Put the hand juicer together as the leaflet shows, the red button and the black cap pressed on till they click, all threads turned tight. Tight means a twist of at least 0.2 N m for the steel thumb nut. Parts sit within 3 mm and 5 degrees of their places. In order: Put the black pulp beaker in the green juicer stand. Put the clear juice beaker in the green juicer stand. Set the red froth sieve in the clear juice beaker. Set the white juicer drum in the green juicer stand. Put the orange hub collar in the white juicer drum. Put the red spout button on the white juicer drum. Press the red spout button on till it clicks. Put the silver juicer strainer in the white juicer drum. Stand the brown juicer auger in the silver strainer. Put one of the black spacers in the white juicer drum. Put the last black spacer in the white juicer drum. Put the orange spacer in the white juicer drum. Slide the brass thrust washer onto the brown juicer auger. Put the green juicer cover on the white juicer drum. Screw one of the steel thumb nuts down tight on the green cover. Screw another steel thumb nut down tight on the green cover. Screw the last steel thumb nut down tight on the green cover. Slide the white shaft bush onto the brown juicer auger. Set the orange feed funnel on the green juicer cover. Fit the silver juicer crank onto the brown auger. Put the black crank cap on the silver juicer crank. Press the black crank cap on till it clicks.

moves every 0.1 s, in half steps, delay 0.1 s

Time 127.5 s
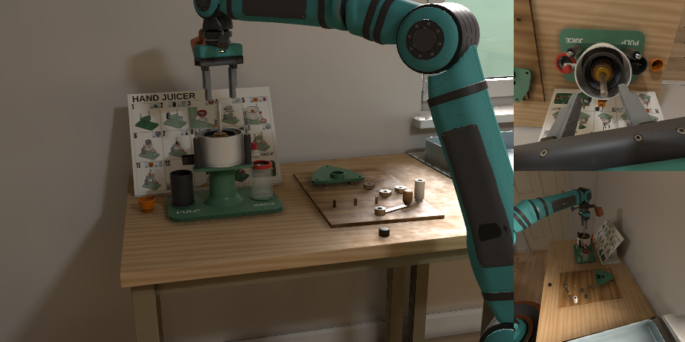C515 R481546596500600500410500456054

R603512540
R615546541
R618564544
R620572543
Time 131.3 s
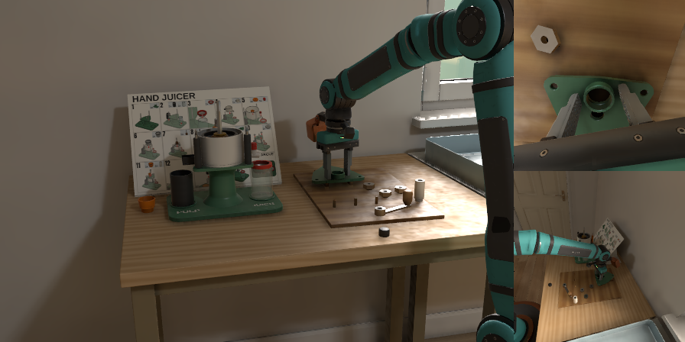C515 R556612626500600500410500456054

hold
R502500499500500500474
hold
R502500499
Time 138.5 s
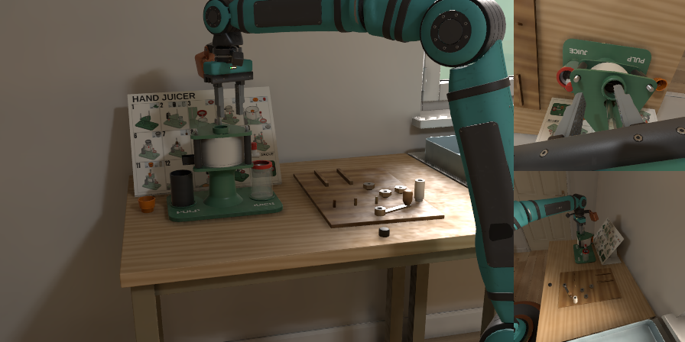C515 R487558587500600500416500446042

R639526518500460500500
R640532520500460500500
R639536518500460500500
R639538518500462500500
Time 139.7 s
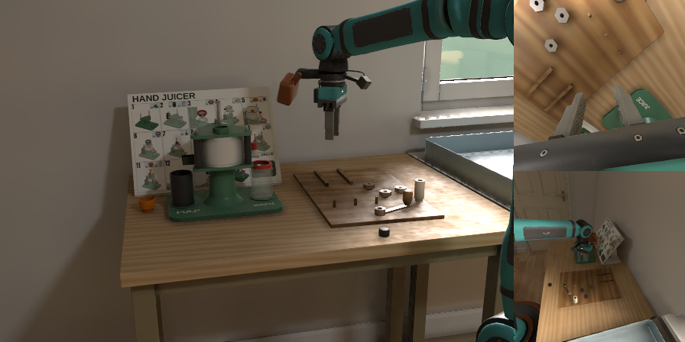C515 R550577597499600500465499406042

R628564517501464497500
R628566517499464498500
R626568518499464498500
R623570517500466500500
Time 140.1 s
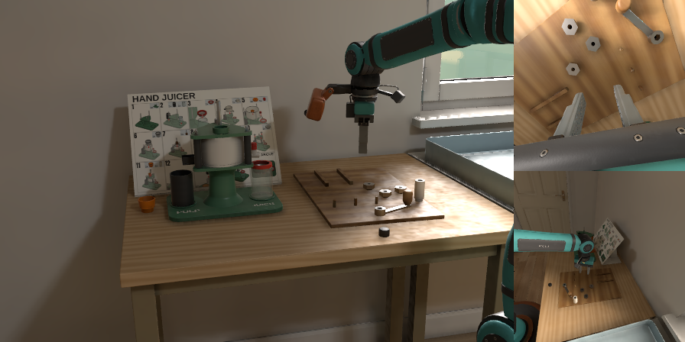C515 R571588600500600500484500401042

R615576514502468499500
R603578511502472499500
R575572509502478499500
R545558505
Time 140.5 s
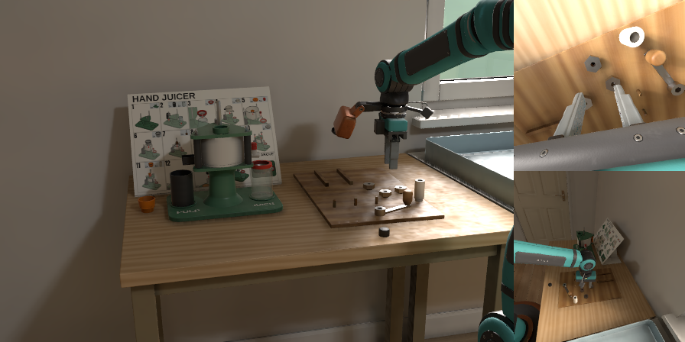C515 R591601602499600500504500400042

R521538501
hold
hold
hold
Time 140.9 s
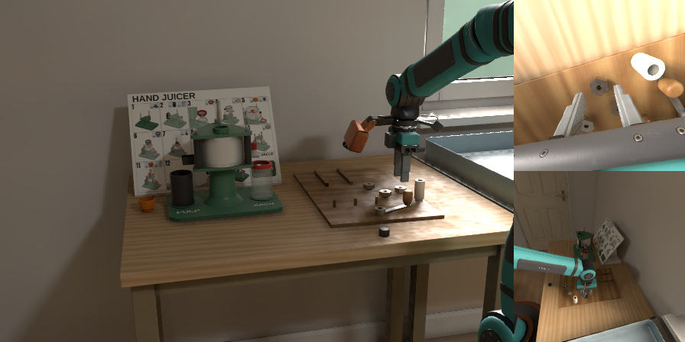C515 R595608603500600500508500400042

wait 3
R499498498
R497498499
hold
hold
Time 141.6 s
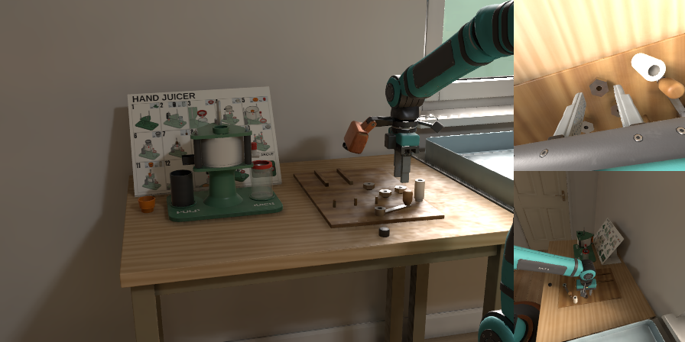C515 R595608603500600500508500400042

hold
R501508497
R501518497
R502532499
R500538500
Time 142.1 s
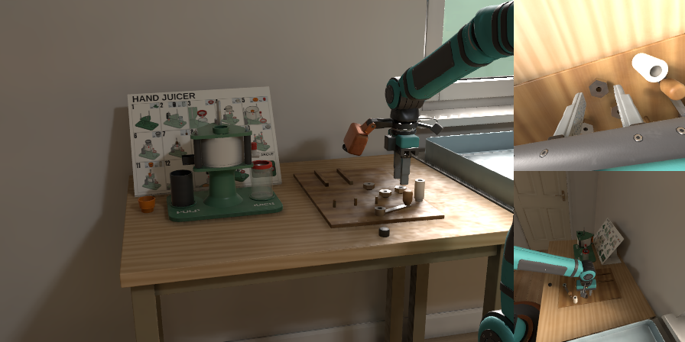C515 R595610603500600500508500400042

R500536500
R499528498
R501518497
hold
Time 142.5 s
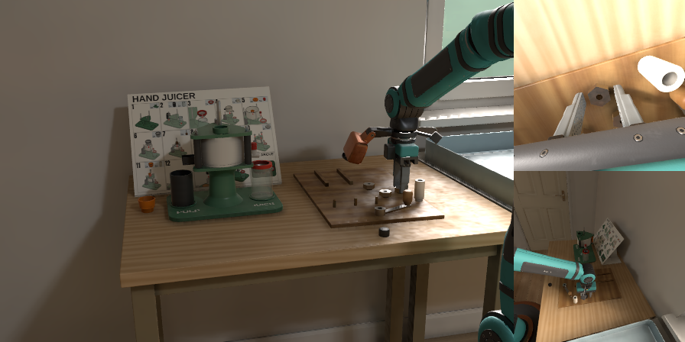C515 R595615603500600500508500400042

hold
R500498500
R500498500500500500478
hold
hold
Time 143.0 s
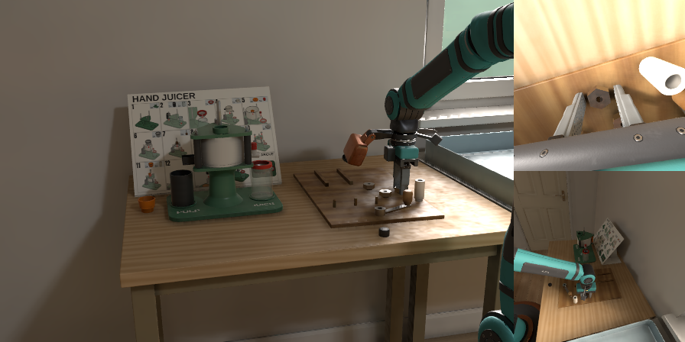C515 R595616603500600500508500400042

hold
hold
hold
hold
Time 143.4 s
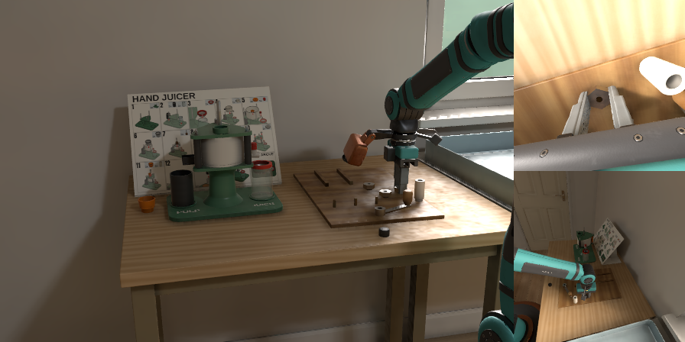C515 R595616603500600500508500400027

hold
R501488497500500500491
R501474497
R488450497500496500500
R466426494500488500500
R437412488500478500500
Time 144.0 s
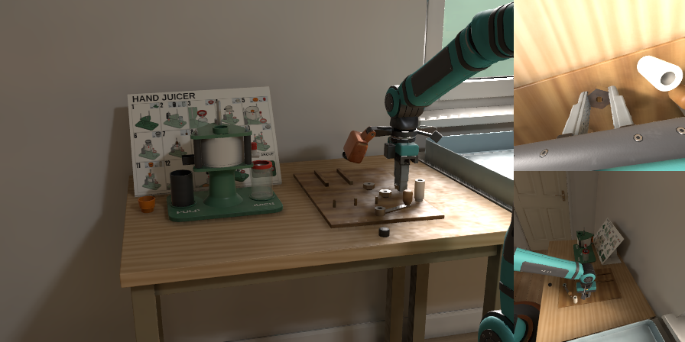C515 R595613603500600500508500400027

R410410483500468500500
R392416478500462500500
R381420479500460500500
R377422479500458500500
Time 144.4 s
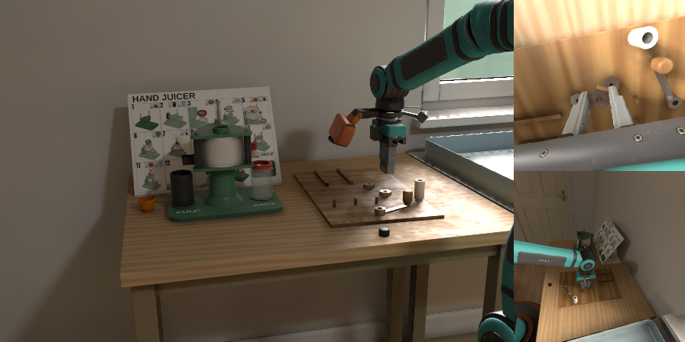C515 R583600601500600500523500403027

R376424477498456501500
R374426478498456501500
R373428476498456501500
R372430477499456503500
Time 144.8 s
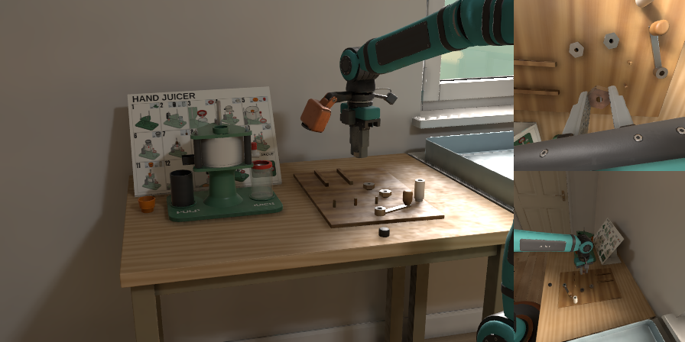C515 R563588598501600500545500411027

R372432477501456502500
R372434477501454502500
R369436476500454500500
R369438476498454501500
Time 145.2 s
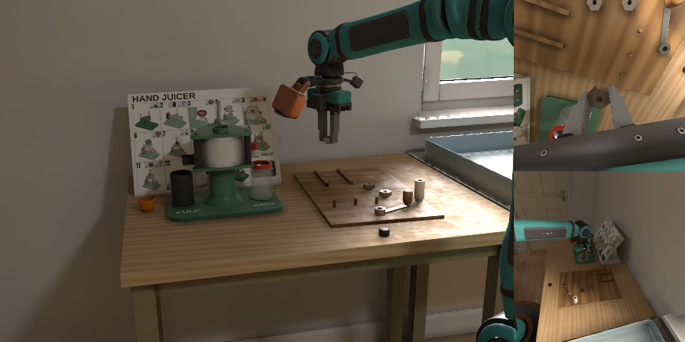C515 R543577595500600500565500424027

R369440476498454501500
R367442477498454501500
R367442477500454500500
R366446475501454502500
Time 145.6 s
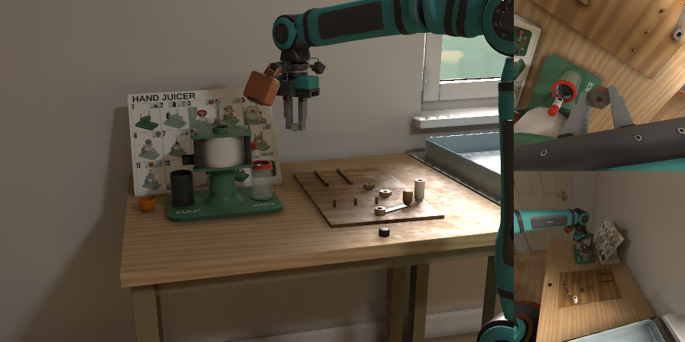C515 R519567591501600500584499446027

R366448475501454502500
R366450475499452503500
R365452476498452501500
R365456476498452501500
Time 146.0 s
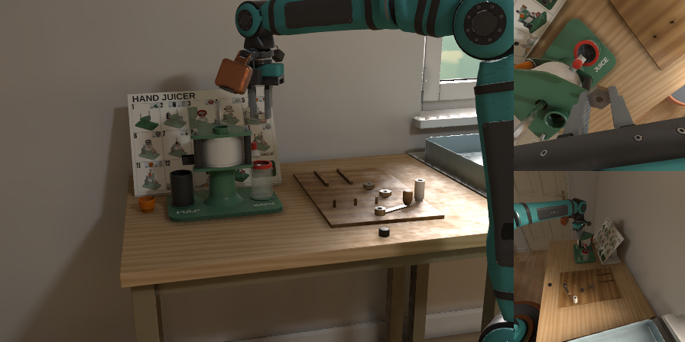C515 R500560587500600500594500466027

R365458476500452500500
R367464477501454502500
R373474476501456502500
R395492479501462502500
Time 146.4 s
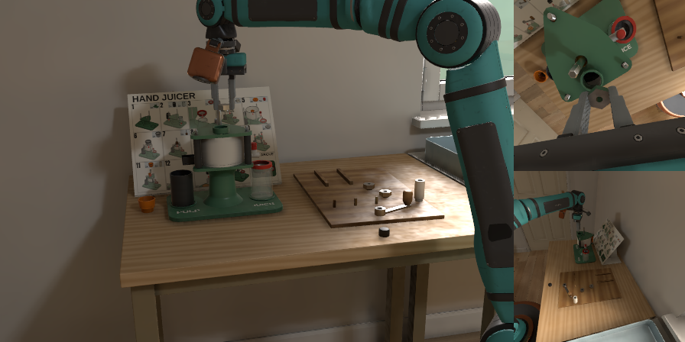C515 R478553584501600500600499492027

R429512485500474500500
R461520492
R485516496500494500500
hold
